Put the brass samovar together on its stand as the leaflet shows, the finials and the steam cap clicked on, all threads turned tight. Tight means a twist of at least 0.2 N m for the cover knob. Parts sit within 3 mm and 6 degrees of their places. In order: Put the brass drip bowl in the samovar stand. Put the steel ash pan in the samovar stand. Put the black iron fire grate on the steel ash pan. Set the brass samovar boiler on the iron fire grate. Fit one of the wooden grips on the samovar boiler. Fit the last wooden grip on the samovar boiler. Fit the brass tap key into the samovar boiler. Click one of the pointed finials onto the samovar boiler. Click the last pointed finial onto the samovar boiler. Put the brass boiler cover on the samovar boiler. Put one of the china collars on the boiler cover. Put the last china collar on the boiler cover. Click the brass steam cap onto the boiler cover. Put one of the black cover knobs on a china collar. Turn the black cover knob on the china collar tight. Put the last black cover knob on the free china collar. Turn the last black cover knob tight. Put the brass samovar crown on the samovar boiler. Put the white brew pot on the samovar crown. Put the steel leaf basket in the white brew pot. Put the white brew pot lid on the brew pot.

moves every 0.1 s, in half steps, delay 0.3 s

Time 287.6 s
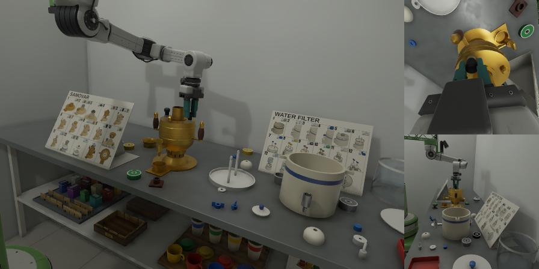C516 R493559517500600500416500445026e433491572

R500498500500612500500
R500498500500612500500e504484499
R500498500500610500500
R500498500500610500500e506482498
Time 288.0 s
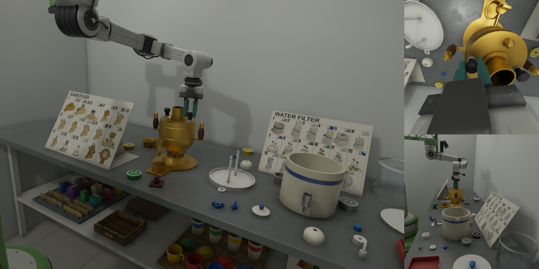C516 R493559517500600500403500523026e434487572

R499498498500612500500
R500498500500612500500e503482501
R500498500500612500500
R500498500499604503500
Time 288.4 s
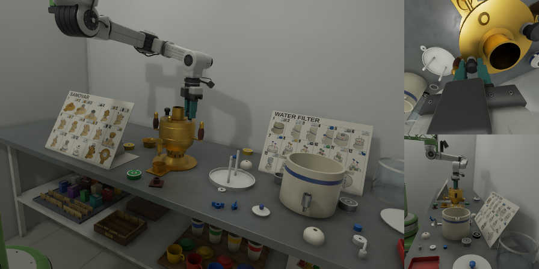C516 R493559517500600501451500587026e435484572

R500498500499566503500
R500498500500524500500
hold
hold
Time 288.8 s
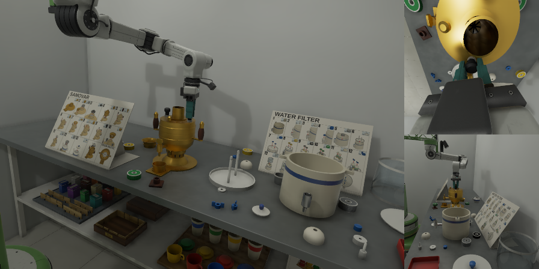C516 R493559517500600500524500597026e435481572

R500498500500500500510
R500498500500500500506
hold
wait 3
R499500498500492500500
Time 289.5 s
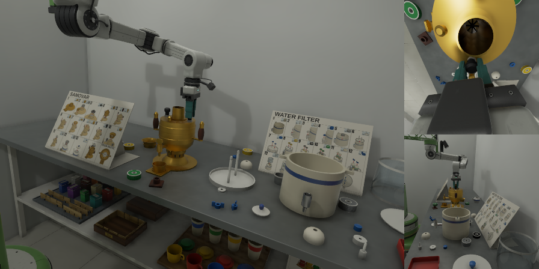C516 R493559517500600500529500596026e435481572

R499500498500454500500e500500500
R500498500500414500500
R500498500500394500500e497506502
R498500501500390500500
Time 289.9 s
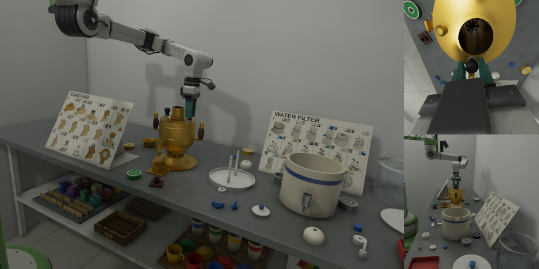C516 R493559517500600500527500596032e435481572

R500500500500390500500
R500500500500390500500e497512499
R500500500500390500500
R499500498500390500500
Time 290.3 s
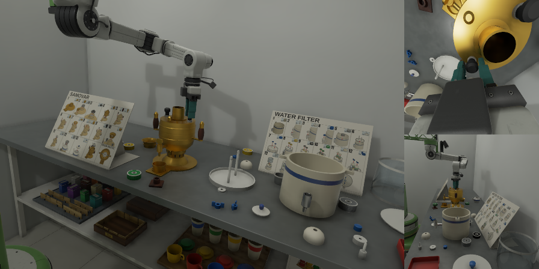C516 R493558517500600500458500591032e435483572

R499500498500390500500e496516501
R500498500502390499500
R500498500500390500500
R500500500500390500500e496520498
